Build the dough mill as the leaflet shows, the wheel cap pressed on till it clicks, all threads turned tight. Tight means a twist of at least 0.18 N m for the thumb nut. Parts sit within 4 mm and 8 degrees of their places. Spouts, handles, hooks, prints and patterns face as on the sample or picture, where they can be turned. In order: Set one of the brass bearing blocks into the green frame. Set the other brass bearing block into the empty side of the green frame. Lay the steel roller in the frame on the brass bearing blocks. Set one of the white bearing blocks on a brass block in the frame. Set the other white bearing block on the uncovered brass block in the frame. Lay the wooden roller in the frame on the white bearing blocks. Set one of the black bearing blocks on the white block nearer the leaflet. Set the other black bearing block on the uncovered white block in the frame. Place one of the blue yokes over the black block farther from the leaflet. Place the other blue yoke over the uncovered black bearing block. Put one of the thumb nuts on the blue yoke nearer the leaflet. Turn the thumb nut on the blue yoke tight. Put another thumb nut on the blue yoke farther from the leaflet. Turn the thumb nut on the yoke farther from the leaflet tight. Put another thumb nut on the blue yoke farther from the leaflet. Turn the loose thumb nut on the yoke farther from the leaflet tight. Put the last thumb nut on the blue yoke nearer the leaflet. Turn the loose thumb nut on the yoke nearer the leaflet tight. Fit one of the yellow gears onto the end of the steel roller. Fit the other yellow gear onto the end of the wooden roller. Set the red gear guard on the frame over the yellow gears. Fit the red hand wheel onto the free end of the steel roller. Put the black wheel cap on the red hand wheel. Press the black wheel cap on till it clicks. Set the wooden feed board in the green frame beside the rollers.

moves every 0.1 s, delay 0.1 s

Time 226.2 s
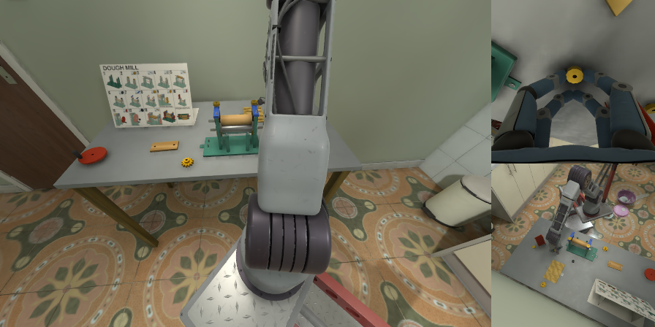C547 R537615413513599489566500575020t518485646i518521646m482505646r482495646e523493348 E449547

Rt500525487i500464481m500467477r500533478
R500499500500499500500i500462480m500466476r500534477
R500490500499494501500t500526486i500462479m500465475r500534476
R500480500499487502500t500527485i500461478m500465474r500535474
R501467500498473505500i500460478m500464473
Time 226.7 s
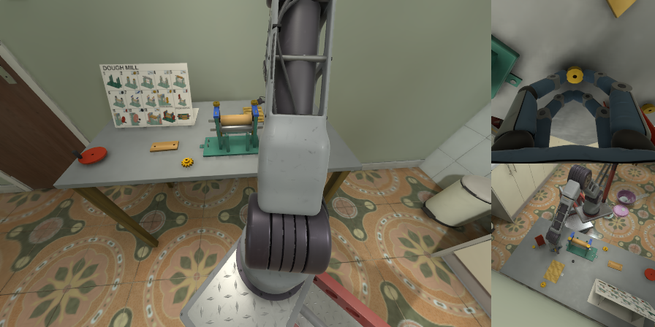C547 R536612413513599489561501579018t518486646i518520646m482505646r482495646e523492347 E449547

R501459500497459508500t500528484i500459477m500463472r500536473
R501456500498451509500t500529483i500457475m500461470r500538471
R500460500498450509500t500532481i500454471m500459466r500541467
R500463499499450508500
R499466499499449507500
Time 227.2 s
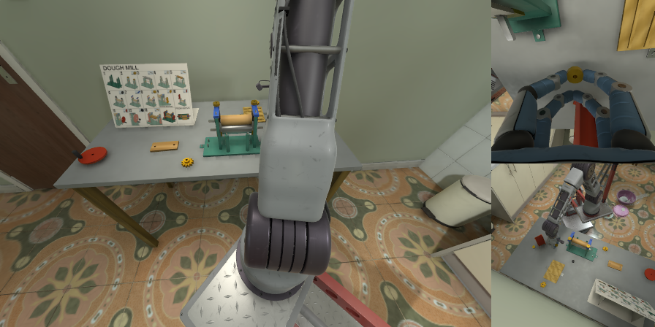C547 R536593413506600492492508599018t518486646i518520646m482504645r482495645e524484337 E449547

R496467496500449507500
R493469494501449507500
R490471490502449507500
R487475487503449506500
R484478485503449505500
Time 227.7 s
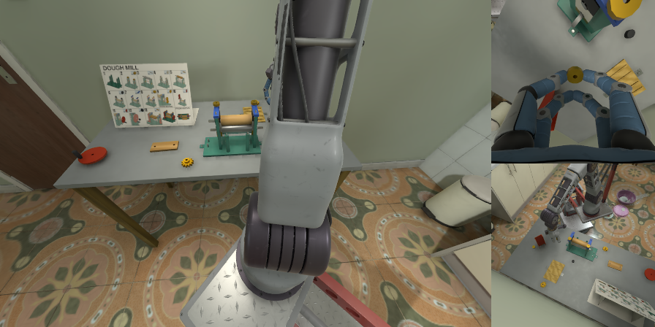C547 R533577410499600497417500555018t518486646i518520646m482504645r482495645e524478327 E449547

R482479483504449505500
R480482482505449505500
R479484480506450504500
R477486479506450503500
R475486478507450503500
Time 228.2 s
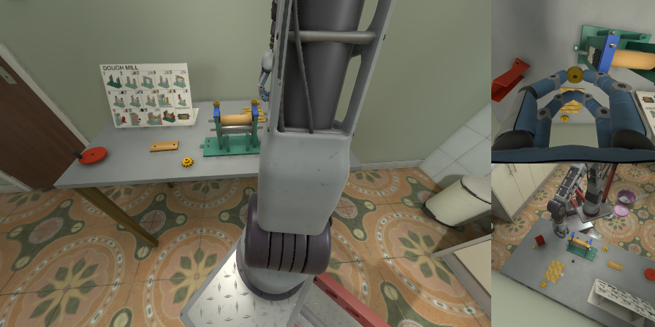C547 R523567401491600502405492470018t518486646i518520646m482504645r482495645e521472313 E449547

R473487476507449503500
R472489474508450503500
R473499476508457502500
R477509479507466501500
R486515487503480501500
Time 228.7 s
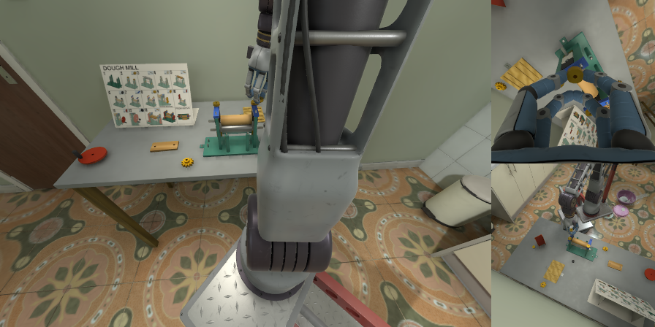C547 R509564389484599505457498410018t518486646i518520646m482504645r482495645e518468299 E449547

R495514495501492501500
R500509500
hold
hold
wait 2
R500501501
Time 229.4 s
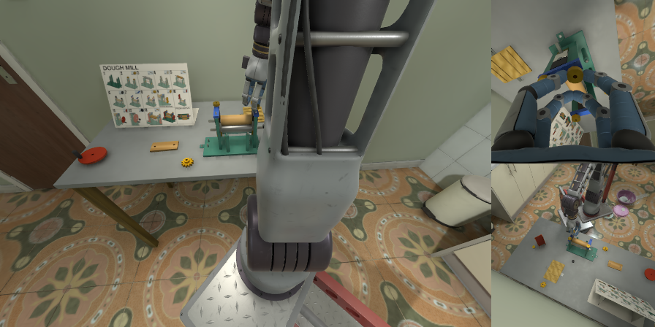C547 R507568386483598505469500405018t518486646i518520646m482504645r482495645e518468297 E449547

R500502501
R500503501
R500503500
R500504500
R500505500
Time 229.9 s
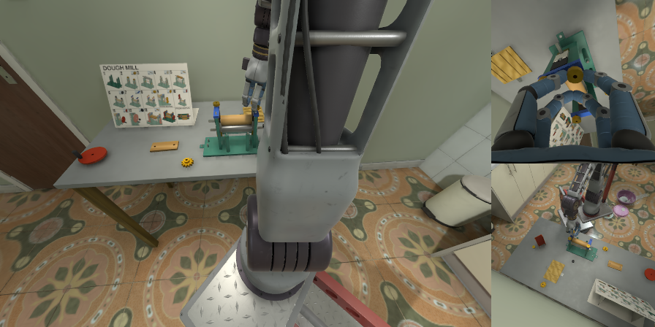C547 R507569387483598505469500405018t518486646i518520646m482504645r482495645e518468298 E449547

R500505500
R500504500
hold
hold
R503501503500523499500
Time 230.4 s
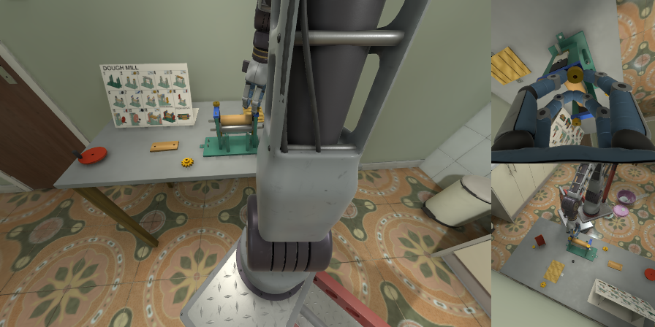C547 R507571387483598505469500405018t518486646i518521646m482504645r482495645e518468299 E449547

R505501505500546500500
R506500505501557500500
R507501504500557500500
R507501502500556500500
R508501501500555500500
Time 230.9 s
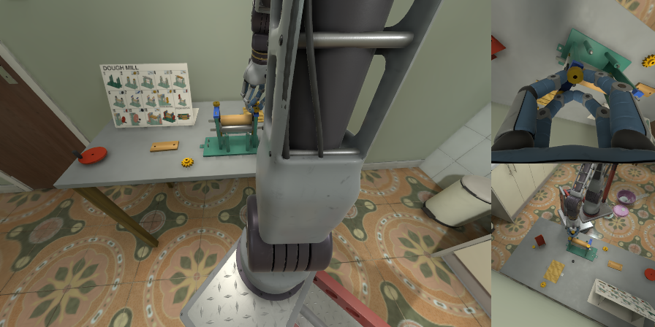C547 R510571389492599515410500456018t518487646i518521646m482504645r482495645e517468295 E449547

R508501499501554500500
R507501498500555500500
R506501496500555500500
R506501495500555500500
R505501494500555500500
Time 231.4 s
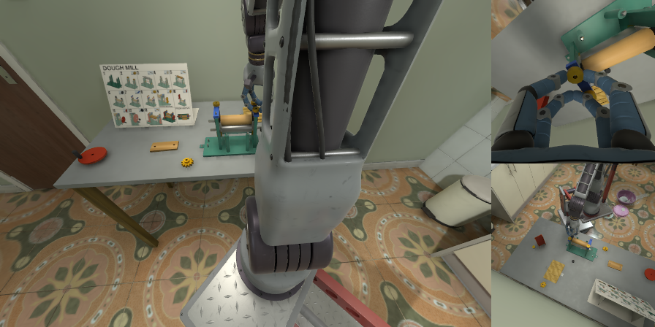C547 R514571388508599515412500548018t518486646i518521646m482504645r482495645e516468294 E449547

R503501493500558500500
R502501493500560500500
R500501492500560500500
R499501492500560500500
R497501493499561500500
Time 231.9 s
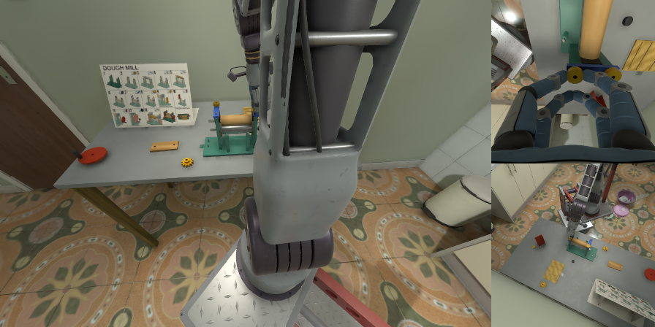C547 R516571384517599501494500600018t518486646i518521646m482504645r482495645e515468298 E449547

R495501493499561500500
R494501494500561500500
R493501496500560500500
R492501498500560500500
R492501499500560500500
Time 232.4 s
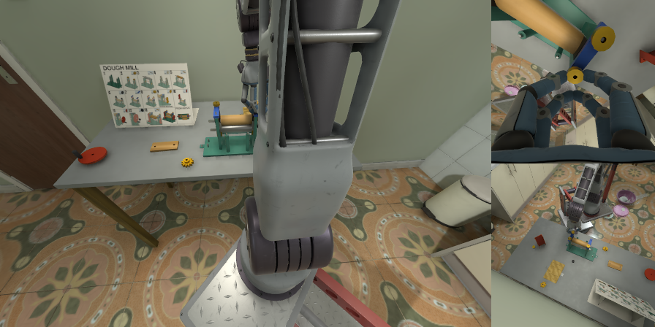C547 R513571380510598485584500554018t518486646i518520646m482504645r482495645e515470304 E449547

R492501500500561501500
R492501502500561501500
R492501504500561501500
R493501506500560500500
R495501507500560500500
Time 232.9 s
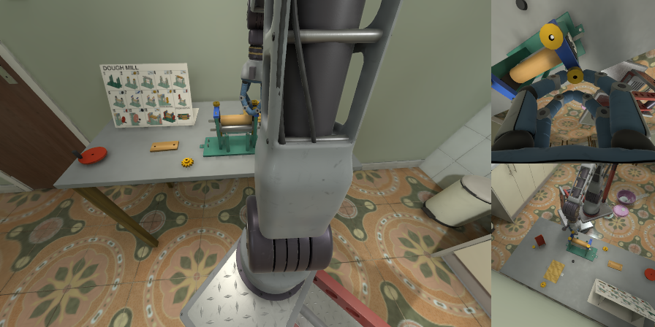C547 R508571381492599485589500453018t518486646i518521646m482504645r482495645e516470305 E449547

R496501508500561501500t500531482i500453470
R498500508500561501500
R499500508500554501500
R500501505500532500500
R500501502500512500500
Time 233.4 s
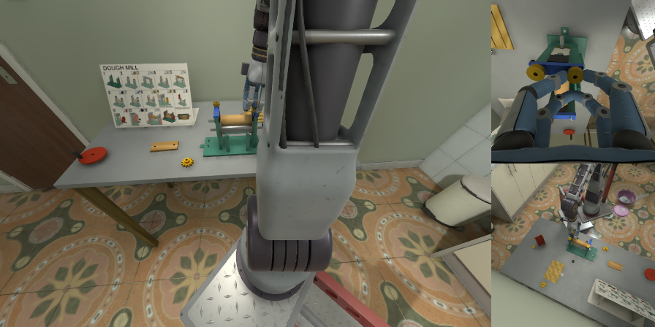C547 R507571385483598498510500401018t518486646i518521646m482504645r482495645e518469302 E449547

hold
hold
Rt500506496i500480492
Rt500483499i500507500
Rt500485498i500510500
R500500501t500483498i500512500
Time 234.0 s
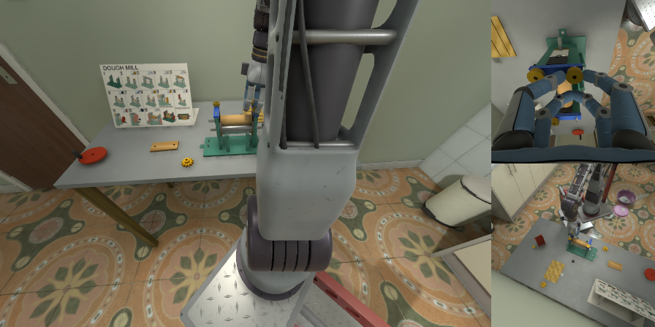C547 R507571385483598498506499400028t518478645i518523646m482504645r482495645e518469301 E449547

Rt500497501i500505501
Rt500504502i500497501
Rt500507502i500494500
Ri500495500
hold
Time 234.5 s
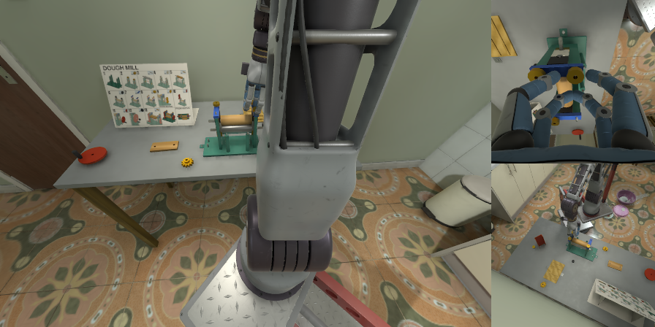C547 R507571385483598498506500400036t518474646i518526647m482504645r482495645e518469301 E449547

Rt501501501
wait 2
R501500496500477500500
R502499492500454500500
R503499492500442500500
R504500493500442500500
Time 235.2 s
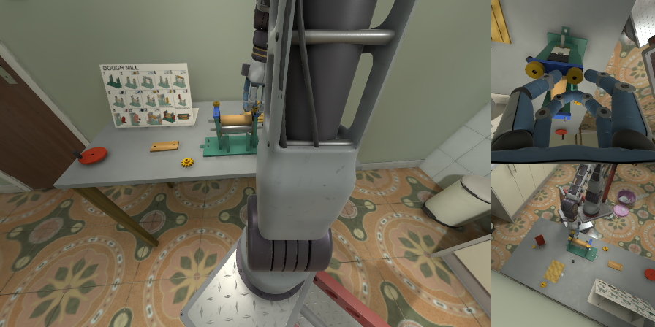C547 R507571383484598494536500407033t519476647i518525647m482504645r482495645e518469302 E449547

R505501495500441500500
R506500495500441500500
R507500497500441500500
R507500498500442500500
R507500501500442500500
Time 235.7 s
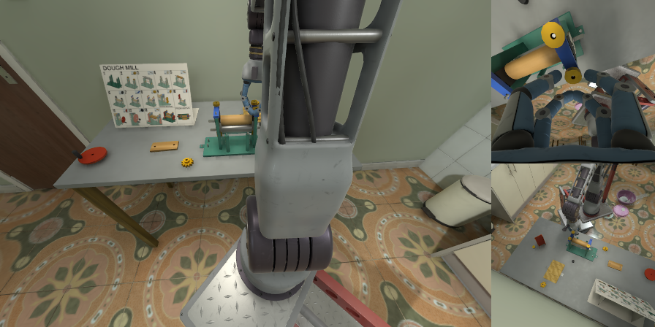C547 R510571380497599483598500482033t519476647i518525647m482504645r482495645e516470306 E449547

R507500502500441500500
R507500503500441500500
R506500504500441500500
R505500506500442500500
R504500506500442499500
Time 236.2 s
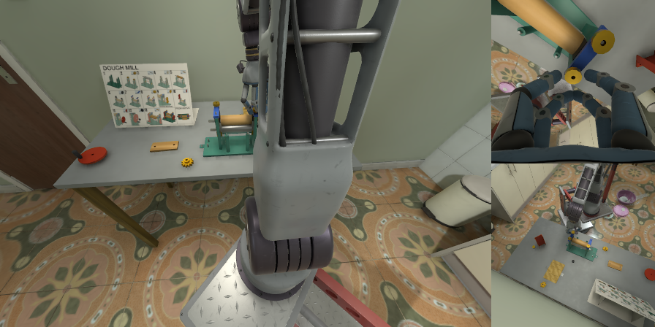C547 R514571382513599489566500575033t519476647i518525647m482504645r482495645e515470304 E449547

R502500507500441499500
R501500507500441500500
R499500507500441500500
R498499507500442500500
R496500506500442500500
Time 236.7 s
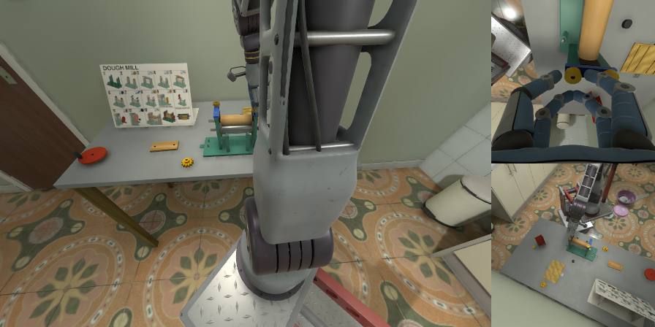C547 R515571386517598505470500595033t519476647i518525647m482504645r482495645e515468298 E449547

R496500506500443500500
R495500504500445500500
R494500504500446500500
R494499502500446500500
R493500500500446500500
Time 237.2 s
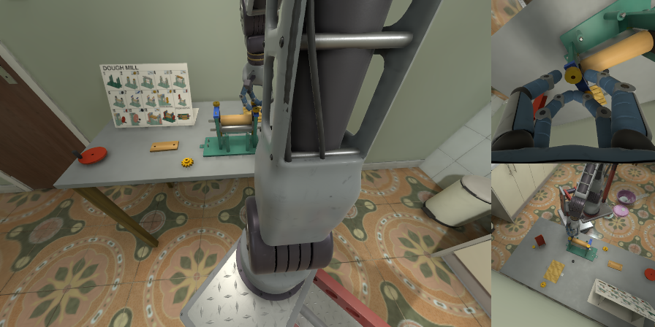C547 R513571389505599517404500528033t519476647i518525647m482504645r482495645e516468294 E449547

R493500499500447500500
R493500498500447500500
R494500497500445500500
R495500496500443500500
R496500496500450500500
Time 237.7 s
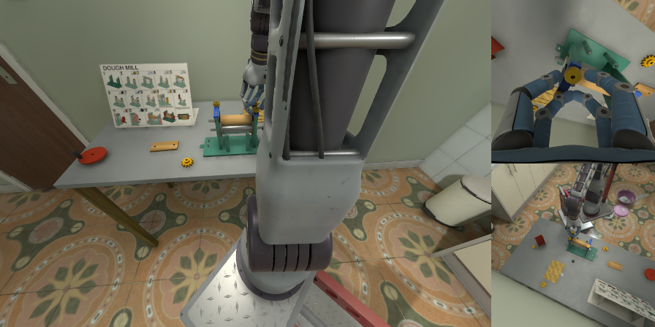C547 R509571388489599513421500439033t519476647i518525647m482504645r482495645e517468295 E449547

R497500498500471500500
R499500499
hold
hold
Rt500503500i500497500m500492497r500507498
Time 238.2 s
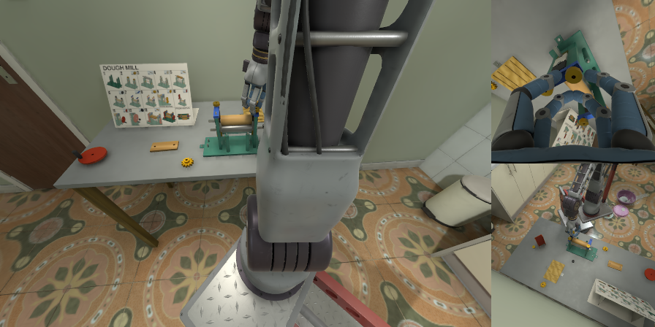C547 R507571387484598507456500410033t519476647i518525647m482504645r482495645e518468297 E449547

Rt500506500i500495500m500501501r500499501
Ri500495500m500501501
Rt500506500i500495500
Rt500506500i500499500
R500500500500503500500t500506498i500490497m500491496r500508496
R502501502500522500500t500519491i500472487m500474484r500526484
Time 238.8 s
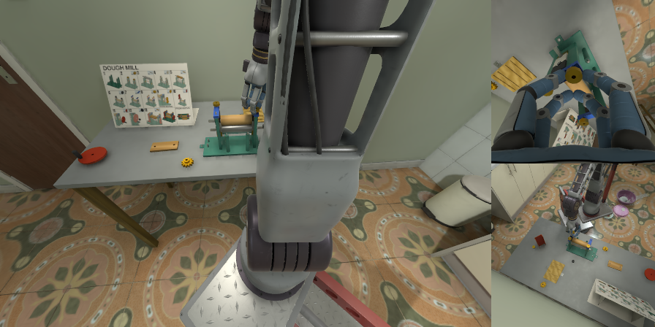C547 R507571387484598507455500411022t519483648i518521647m482507647r482493647e518468297 E449547

R504501504500543500500t500530483i500457474m500461469r500539470
R505500504500554500500t500532480i500455470m500458464r500542465
R506500503500555500500i500455470m500458465r500542466
R506499502500554500500i500455471m500459466
R506499501500554500500m500458466
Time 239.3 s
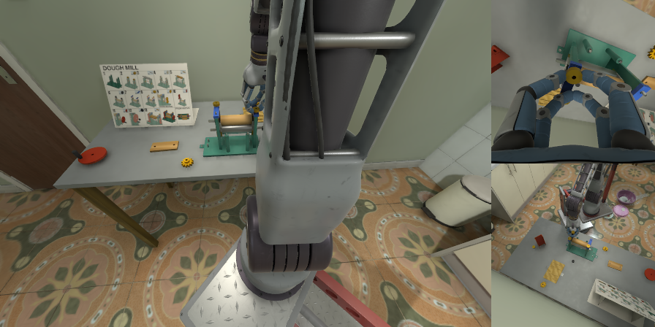C547 R510571389494599516406500467018t519485646i518519646m482504645r482495645e517468295 E449547

R506499499500554500500
R506499498500554500500
R506499497500554500500
R505499496500555500500
R504499495500557500500
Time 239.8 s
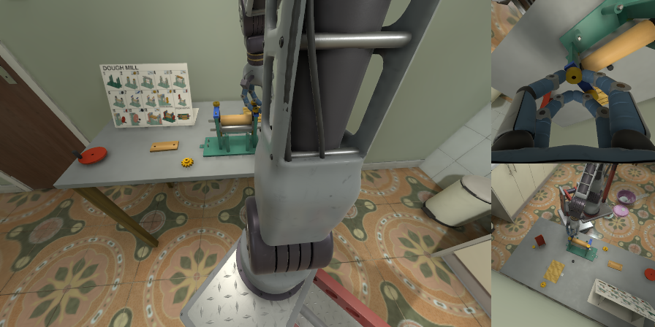C547 R514571388510599514417500556018t519484646i518519646m482504645r482495645e516468295 E449547

R503499494500558500500
R502499494500559500500
R501499493500559500500
R499499493500559500500
R498500494500559501500
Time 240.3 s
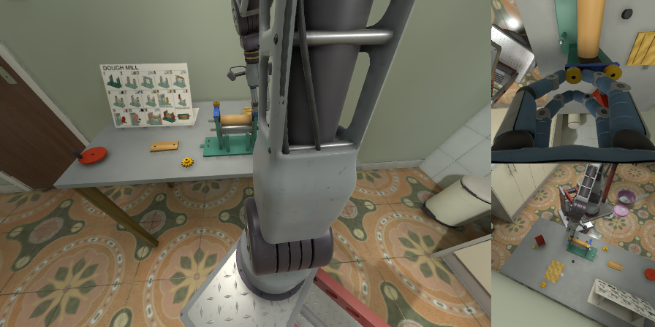C547 R515571384518598499504500600018t519484646i518519646m482504645r482495645e515469300 E449547

R497499494500559501500
R495499495500559501500
R494499496500559500500
R493499497500559500500
R493499499500559500500
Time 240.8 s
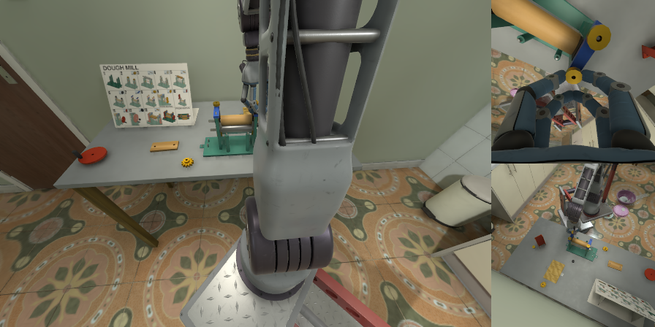C547 R513571380509598485587500548018t519484646i518519646m482504645r482495645e515470305 E449547

R493499500500560501500
R493499502500560501500
R494499503500559500500
R494499504500559500500
R495499505501559500500
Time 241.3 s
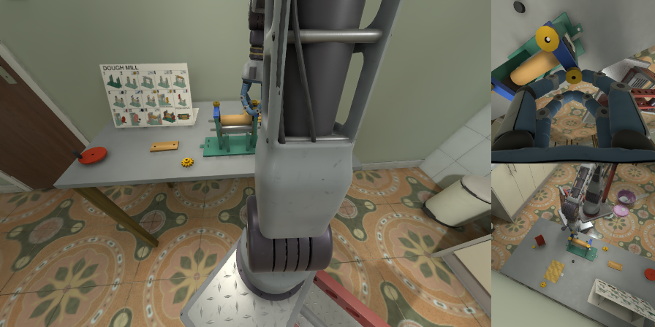C547 R509571381491598484586500450018t519484646i518518646m482504645r482495645e517470306 E449547

R496499506501559500500
R498499507500559500500
R499499506500550500500
R500499504500529500500
R500499501
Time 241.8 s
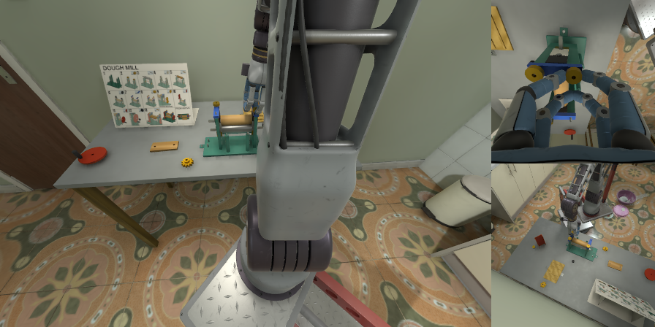C547 R507571384483598498510500400018t519484646i518518646m482504645r482495645e518469301 E449547

R500499500500502500500
hold
hold
Rt500502498i500485494
Rt500485499i500510499
Rt500482499i500509499
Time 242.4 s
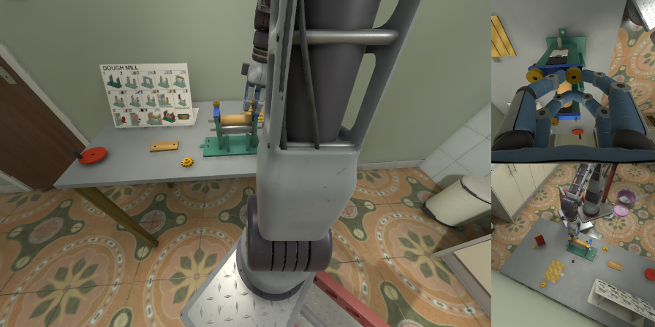C547 R507571384482598498506499400019t519483646i518519646m482504645r482495645e518469301 E449547

Rt500483499i500510499
Rt500500501i500505501
Rt500508502i500499502
Rt500509502
Ri500496501
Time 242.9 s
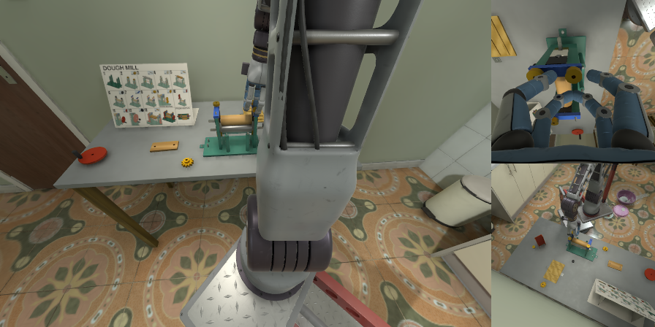C547 R507571384482598499506500400041t519471646i518528646m482504645r482495645e518469301 E449547

hold
hold
hold
R501500497500477500500
R502500494500454500500
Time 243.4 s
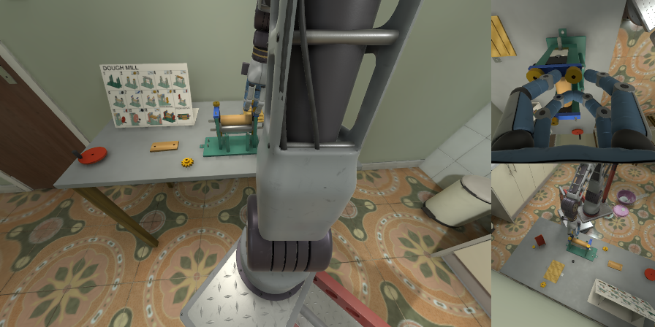C547 R507571384483598498508500400033t519475647i518524647m482504645r482495645e518469301 E449547

R503501494500442500500
R503501494500441500500
R505500495500441500500
R506499495500441500500
R507500497500441500500
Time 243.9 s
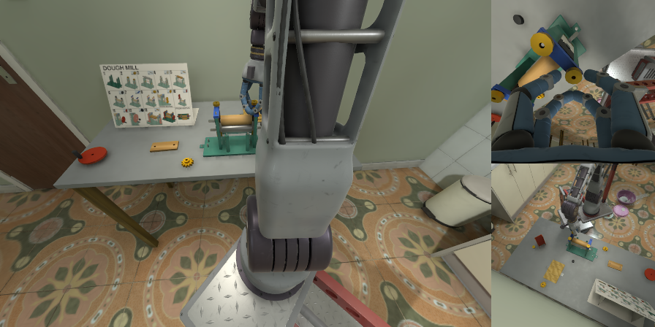C547 R509571381492598485588500453033t519475647i518524647m482504645r482495645e517470305 E449547

R507500499500441500500
R507500501500441500500
R507500501500442500500
R507500503500442500500
R506500504500441500500
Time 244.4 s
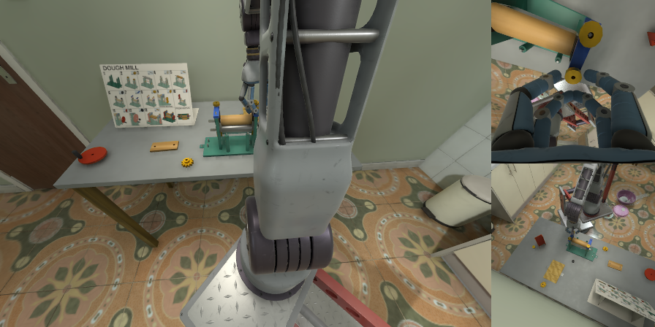C547 R513571381509598485586500551033t519475647i518524647m482504645r482495645e515470305 E449547

R505500506500441500500
R503500506500441500500
R502500507500441500500
R501500507500441500500
R500500507500442500500
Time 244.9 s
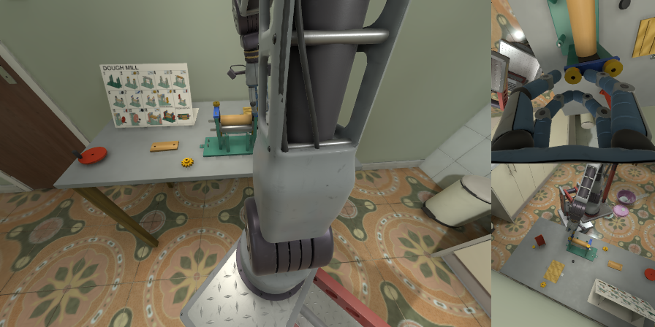C547 R515571384517599500500500600033t519475647i518524647m482504645r482495645e515469301 E449547

R498500507500442500500
R496500506500442500500
R495499506500443500500
R495500504501445500500
R494500504500446500500
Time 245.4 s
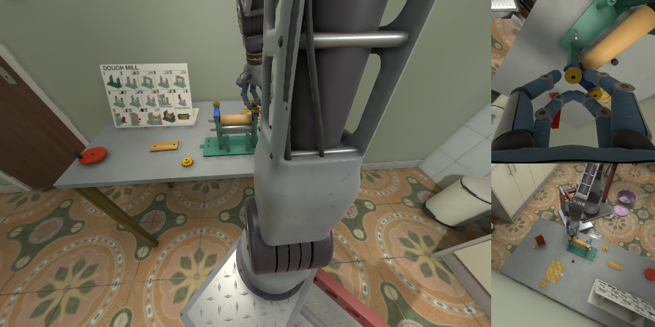C547 R513571388509599514415500553033t519475647i518524647m482504645r482495645e516468296 E449547

R494500502500446500500
R493500501500446500500
R493500499500446500500
R493500498500446500500
R494500497500446500500
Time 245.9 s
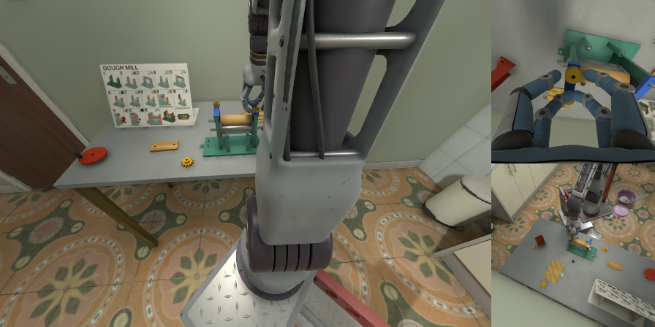C547 R510571389494599516407500463033t519475647i518524647m482504645r482495645e517468294 E449547

R495500495500444500500
R496500496500450500500
R497500497500470500500
R499500499
hold
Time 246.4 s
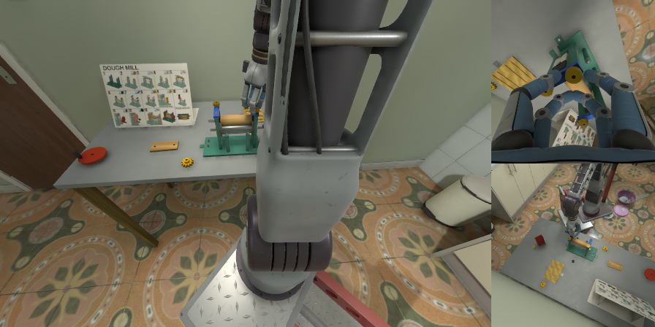C547 R507571386484599507457500410033t519475647i518524647m482504645r482495645e518468298 E449547

hold
Rt499503500i500497500m500489496r500511496
Rt499506500i500495500m500501502r500499502
Ri500495500m500501501r500499501
Rt500506500i500495500
Rt500506500i500499500
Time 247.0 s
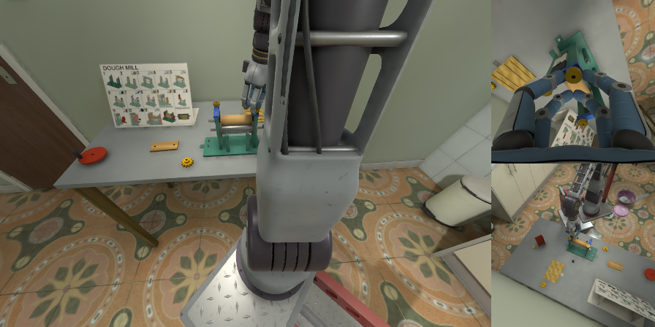C547 R507571387484599507457500410024t518481647i518521647m482507647r482493647e518468298 E449547

R500500500500504500500t500501499i500498499m500499499
R502500502500523500500t500513494i500479491m500481489r500518490
R504500504500543500500t500525487i500462480m500465476r500534477
R505500505501554500500t500533480i500454469m500457464r500543464
R506500504501555500500i500455470m500458465r500542466
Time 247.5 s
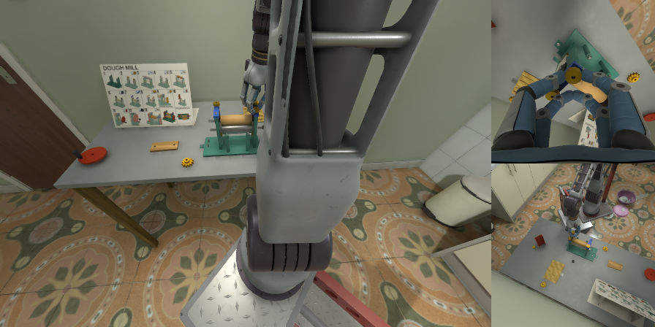C547 R508571388488599512425500433019t518483646i518518646m482504645r482495646e517468296 E449547

R507499502500554500500t501532481i500455471
R507499501500553500500t501531482m500458466r500542466
R506499500500554500500
R506499498500554500500
R506500497500554500500
